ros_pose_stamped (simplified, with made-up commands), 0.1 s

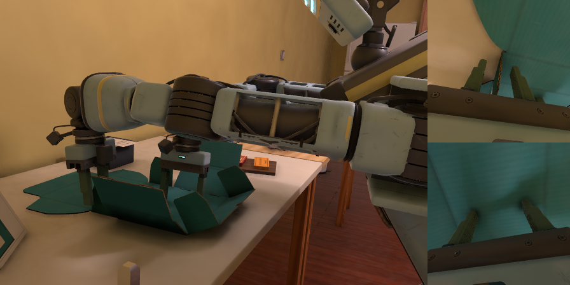R 527 7 796, 0 14 -99, 100 -1 0, 79. L 677 135 821, -12 1 -99, -7 -100 0, 44. Base. Camera 197 850 1135, 28 -94 -21, -95 -30 6
right_pose: {position: {x: 0.5267, y: 0.0074, z: 0.7959}, orientation: {x: -0.707, y: -0.704, z: -0.050, w: 0.048}}
right_gripper: {position: 0.0794}
left_pose: {position: {x: 0.6772, y: 0.1355, z: 0.8215}, orientation: {x: -0.997, y: 0.037, z: 0.063, w: 0.003}}
left_gripper: {position: 0.0435}
base: {forward: 0.0000, left: 0.0000, turn_left: 0.000}

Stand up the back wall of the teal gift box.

right_pose: {position: {x: 0.5210, y: 0.0079, z: 0.7791}, orientation: {x: -0.706, y: -0.705, z: -0.048, w: 0.049}}
right_gripper: {position: 0.0804}
left_pose: {position: {x: 0.6782, y: 0.1355, z: 0.8205}, orientation: {x: -0.997, y: 0.036, z: 0.062, w: 0.003}}
left_gripper: {position: 0.0035}
